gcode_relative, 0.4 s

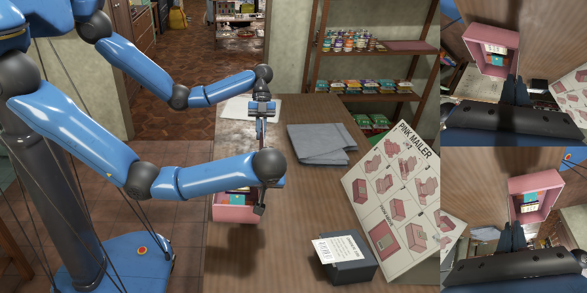R 638 -131 984, -1 62 -79, -100 0 1, 6. L 640 124 983, -1 -61 -79, 100 0 -1, 6. Base. Camera 583 -805 1571, -8 82 -56, 100 8 -2

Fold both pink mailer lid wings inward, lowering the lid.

T1 G91 G1 X-7.6 Y1.0 Z-0.1 A0.0 B0.1 C-16.3 S0.2
T2 G91 G1 X-6.7 Y-0.7 Z-0.4 A0.0 B-0.1 C15.9 S0.0
